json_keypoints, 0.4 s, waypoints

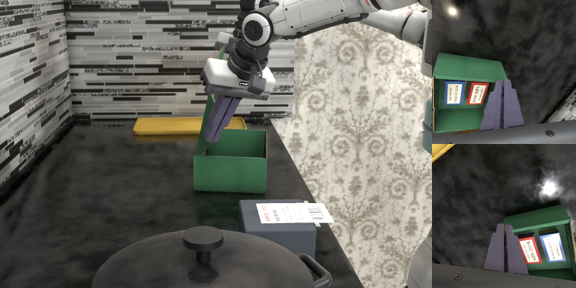R 596 -245 1015, 30 12 -95, -80 57 -19, 2. L 633 66 1012, 34 -40 -85, 91 36 19, 2. Base. Camera 647 1077 1291, -2 -96 -28, -100 2 0
{"right": {"points": [559.4, -258.9, 1128.8, 604.6, -251.2, 1017.4, 587.0, -238.7, 1013.3]}, "left": {"points": [592.0, 114.8, 1114.0, 642.6, 70.2, 1014.1, 622.5, 62.3, 1009.9]}, "base": [0.0, 0.0, 0.000]}

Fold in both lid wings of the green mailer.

{"right": {"points": [535.1, -228.9, 1122.1, 582.7, -232.4, 1011.5, 574.5, -214.3, 1009.2]}, "left": {"points": [548.1, 80.0, 1105.9, 614.1, 54.4, 1008.5, 601.8, 38.8, 1006.3]}, "base": [-0.4, 0.0, 0.000]}
